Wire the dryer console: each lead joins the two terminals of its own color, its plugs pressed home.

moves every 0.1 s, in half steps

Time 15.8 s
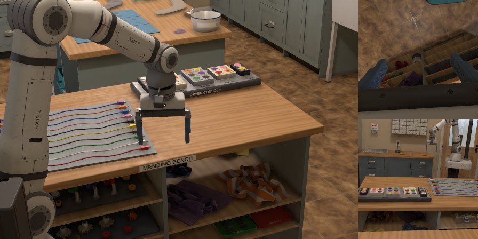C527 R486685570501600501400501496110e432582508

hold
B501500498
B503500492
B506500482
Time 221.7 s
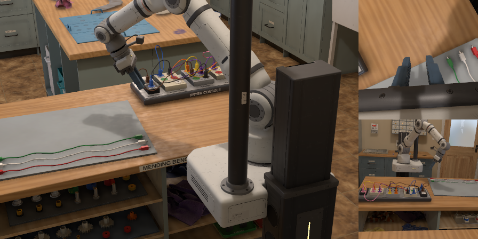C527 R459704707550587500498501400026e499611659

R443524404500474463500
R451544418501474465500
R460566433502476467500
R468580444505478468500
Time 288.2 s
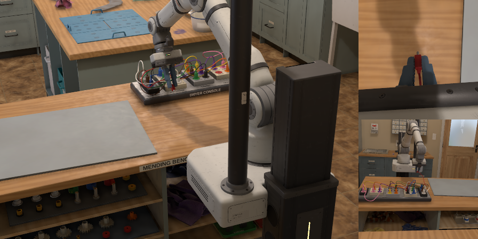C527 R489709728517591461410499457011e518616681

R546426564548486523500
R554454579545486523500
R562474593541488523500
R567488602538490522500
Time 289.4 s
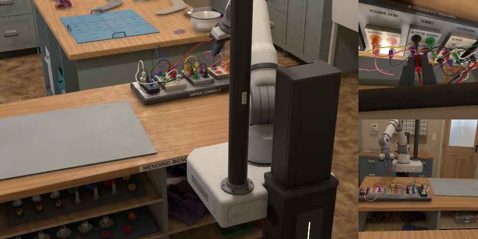C527 R532701790467586538424500435011e553607683

R540528562517496513500
R526522542509498508500
R515514526506498506500
R506506510
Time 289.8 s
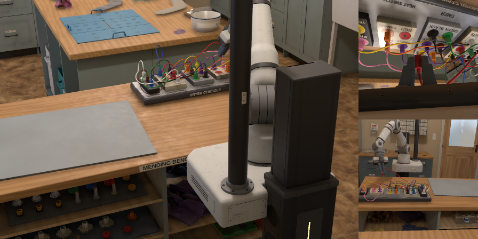C527 R537705798461581543426500433011e558614690

R501502502
hold
hold
hold
hold
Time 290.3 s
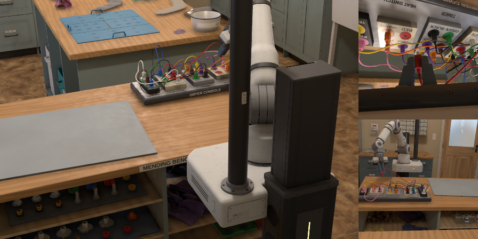C527 R537705798461581543426500433011e558615690

R499512505
R497526515499500498500
R497546527
R497558531
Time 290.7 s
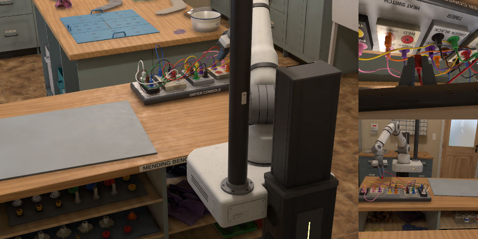C527 R537713802462582542426500433011e558619694

R499560526
R498552517
R499536507
R501522502
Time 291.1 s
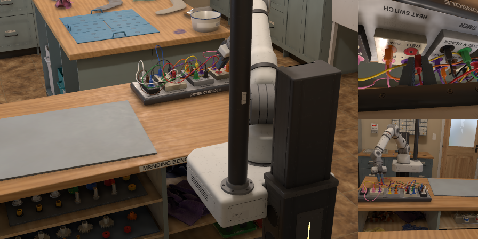C527 R536723806462582543426500433011e558628700

R502508499
R500502500
R499500507
R501500513
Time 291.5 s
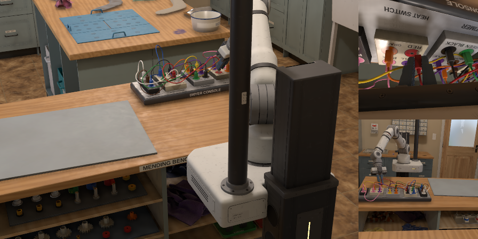C527 R536723807462582543426500433011e558629700

R500500516
R499500514
R500498516
R500498516
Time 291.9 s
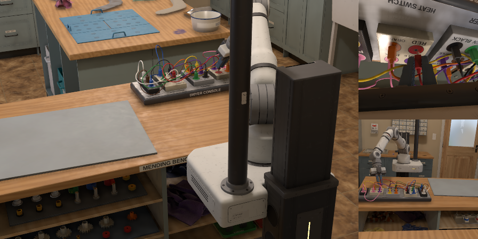C527 R536723810462582543426500433011e558632702

R500500509
hold
hold
R500502500
R500506500
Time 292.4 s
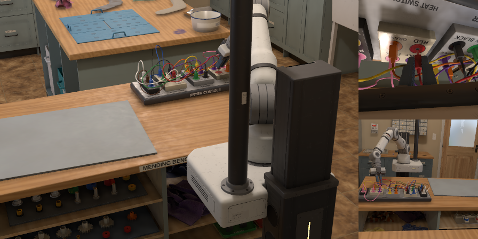C527 R536723811462582543426500433011e558634703

R500510500
R500514500
R500516500
R500518500
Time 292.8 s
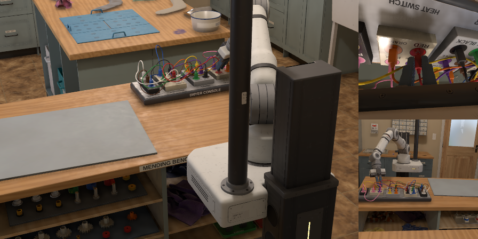C527 R536726811461582543426500433011e558635704

R500522500
R500526500
R500530500
R500528500
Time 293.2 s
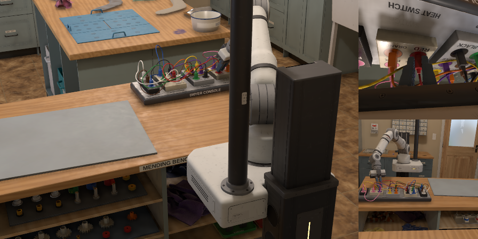C527 R536727811461581544426501433011e558636704

R500530500
R500528500
R500522500
R500512500
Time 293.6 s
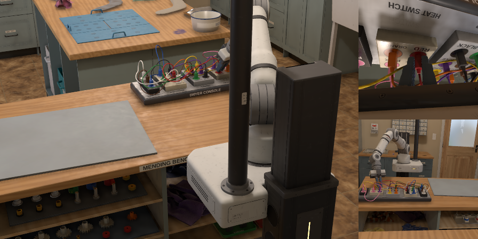C527 R536727811461581544426501433011e558636704

R500504500
R500498500
hold
hold
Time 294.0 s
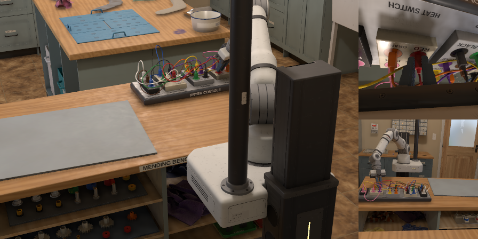C527 R536727811462582543426500433011e558636704

R500498500500500500515
hold
hold
hold
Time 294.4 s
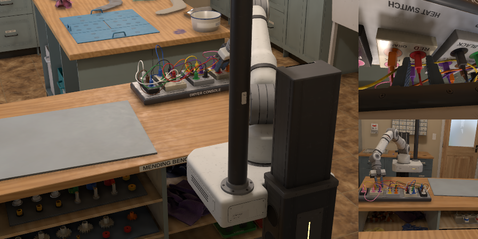C527 R536727811462582543426500433026e558636704

R502496499
R502490496
R507478492
R509462488
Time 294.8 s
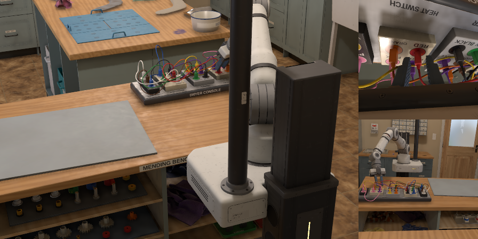C527 R537724810462582543426500433026e558633703

R513446486
R515432482
R517424481
R515426482
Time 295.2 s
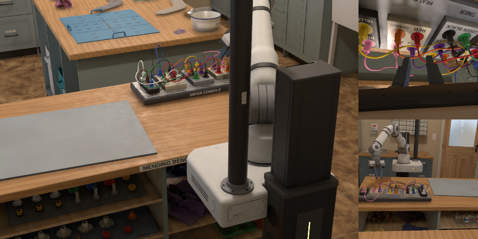C527 R540709806462582543426500433026e560624697

R513440486
R509460492
R504480495
R502492499
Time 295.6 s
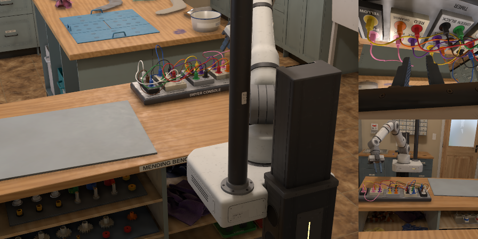C527 R542701805462582543426500433026e561618693

hold
hold
hold
hold
R500496488500500500540
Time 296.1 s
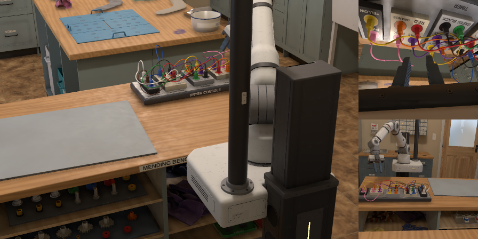C527 R542701804462582543426500433026e561618693

R503490473496500498540
R505480451494500494540
R505474433491500492540
R509466414488500491540
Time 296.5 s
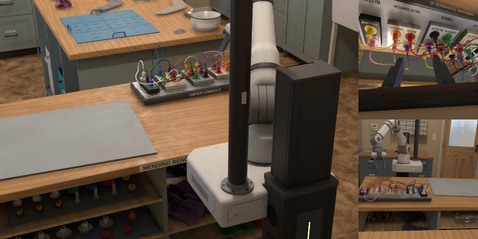C527 R543697793465586538426500433053e560610687

R512464404486500487540
R512462399486500487540
R509462398486500487540
R511462397484500488534
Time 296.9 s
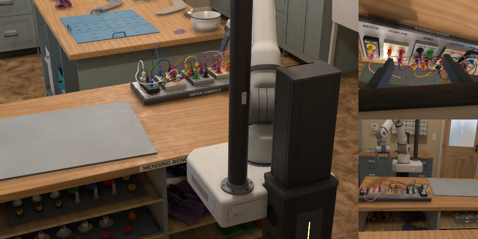C527 R545689771474592530425500433089e559597671

R512462399484500488500
R510466409486500487500
R508470424489500488500
R504480447491500492500
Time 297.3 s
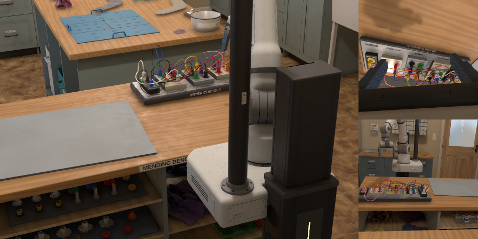C527 R547682753482596522425501434110e557588656

R504488466
R503496485
R502498496497498499500
R500498500
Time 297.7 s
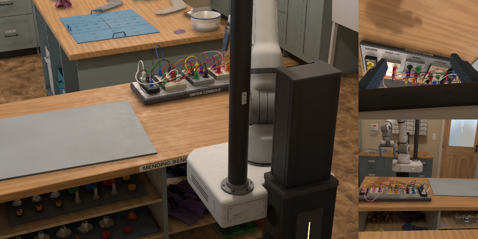C527 R548681750483597519426500433110e557587653

hold
hold
hold
hold
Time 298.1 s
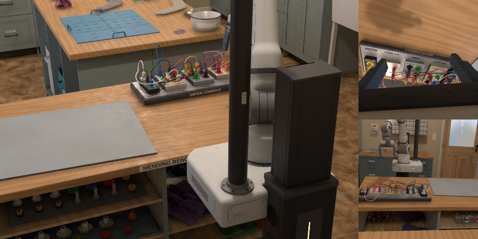C527 R548681750483597519426500433110e557587653

hold
hold
hold
hold
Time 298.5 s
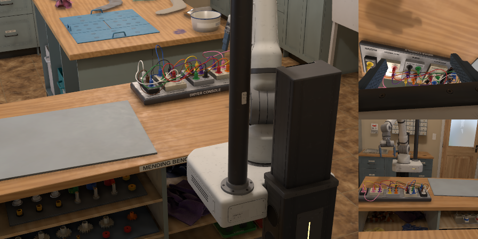C527 R548681750482597519426500433110e557587653

hold
hold
hold
hold
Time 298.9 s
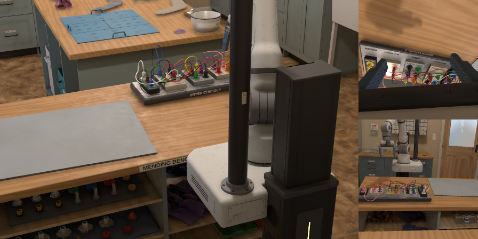C527 R548681750482597519426500433110e557587653

done
